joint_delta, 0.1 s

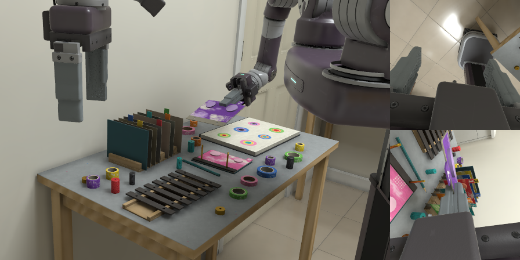R joints 77 61 40 68 -133 -76 -75, 272 -391 177, 56 74 -37, 30 23 92, 1. L joints 20 34 2 97 0 47 -20, 466 338 361, 0 0 -100, 0 -100 0, 94. Torso joints 879. Base. Camera 284 873 515, 6 -95 -32, -99 -8 6

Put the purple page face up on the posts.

R505627459391432464463499 L500500500500500500500500 B500500500
